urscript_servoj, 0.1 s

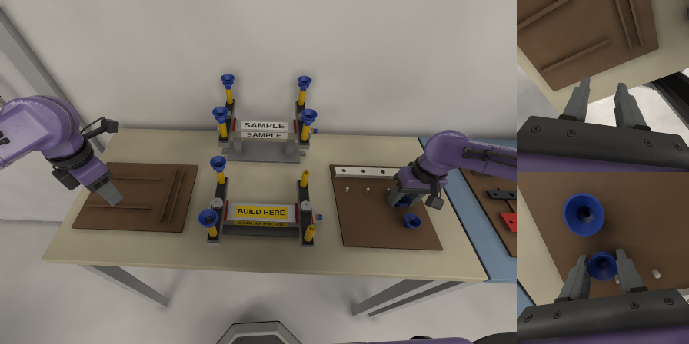R joints 141 66 15 106 -58 -71 48, 451 -419 882, 0 0 -100, 10 100 0, 39. L joints 100 76 86 118 -47 -114 -140, 437 318 1002, 0 0 -100, -64 -77 0, 38. Torso joints 757. Base. Camera 125 -4 1465, 61 -3 -79, -5 -100 0
servoj([2.4653, 1.1583, 0.2551, 1.8418, -1.0107, -1.2418, 0.8441]) # right
rq_move(150) # right
servoj([1.7399, 1.3231, 1.5021, 2.0559, -0.8289, -1.9982, -2.4406]) # left
rq_move(153) # left
set_torso([0.757])
set_base([0.000, 0.000, 0.0000])

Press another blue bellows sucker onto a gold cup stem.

servoj([2.5235, 1.1530, 0.2437, 1.8617, -0.9775, -1.2866, 0.8672]) # right
rq_move(177) # right
servoj([1.7399, 1.3242, 1.5022, 2.0567, -0.8291, -1.9981, -2.4411]) # left
set_base([0.000, 0.000, -0.0002])
